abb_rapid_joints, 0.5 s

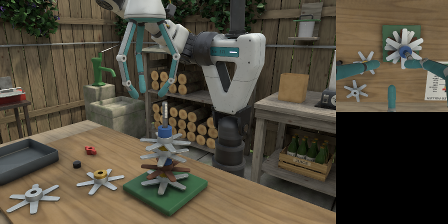R joints 125 11 -91 93 119 -94 18, 523 91 257, 0 -1 -100, 42 91 0, 51, tips 0 -32 199, 27 16 199, -28 16 199. Torso joints 292. Base. Camera 873 512 376, -67 -68 -29, -71 70 -1
MoveAbsJ [125.1,10.9,-90.9,92.8,119.4,-93.8,17.5], vmax, fine, tool0;
g_MoveTo 50.9;
Set_thumb [0.0,-32.0,199.5];
Set_index [27.4,16.1,199.4];
Set_middle [-27.7,15.6,199.3];
Set_torso [291.5];
Set_base [0.0,0.0,0.0];

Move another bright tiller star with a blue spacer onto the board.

MoveAbsJ [126.0,7.7,-90.4,93.1,120.6,-92.2,21.0], vmax, fine, tool0;
g_MoveTo 50.5;
Set_thumb [0.0,-31.7,199.4];
Set_index [27.1,16.0,199.3];
Set_middle [-28.1,16.3,199.5];
Set_base [0.1,0.0,0.0];
